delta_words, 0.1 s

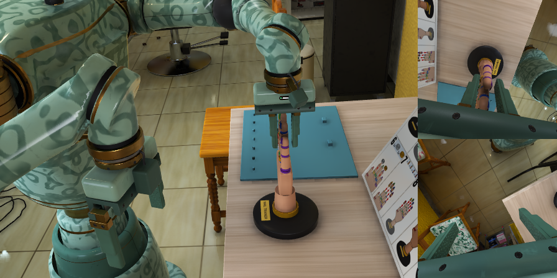R -145 419 464, 0 100 0, 36 0 93, 110. L 101 481 752, 0 100 -1, -100 0 7, 28. Base. Camera 1463, -6 52 85, 99 11 0

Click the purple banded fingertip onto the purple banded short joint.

R right 0 L up 2 tipaway 0 B500500500
